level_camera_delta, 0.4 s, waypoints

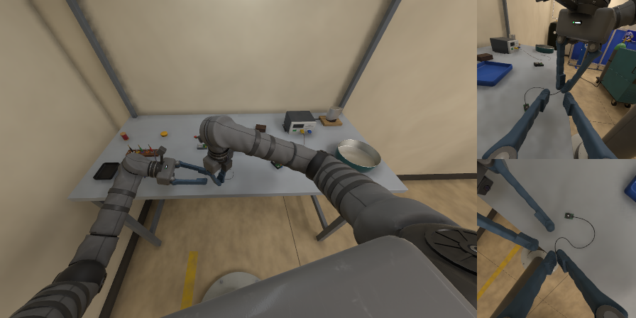R -76 514 356, -9 99 6, 62 1 79, 1. L -136 509 373, 96 26 2, 2 0 -100, 30. Camera 576, 0 74 67, 100 0 0

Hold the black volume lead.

R556497521503437505499 L550508508501502498500
